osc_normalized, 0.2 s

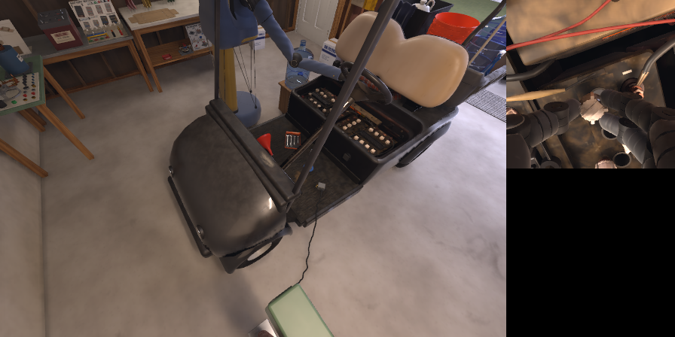R 634 -956 551, 0 0 -100, -37 -93 0, 21, tips 0 -23 176, 15 20 178, -15 22 178. Base. Camera -934 -1977 1822, 29 51 -81, 87 -50 0

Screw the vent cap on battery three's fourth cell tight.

[-0.002, -0.045, 0.000, 0.002, -0.003, -0.380, 0.92, 0.000, 0.029, -0.016, 0.000, -0.029, -0.013, 0.000, -0.029, -0.014, 0.000, 0.000, 0.000]
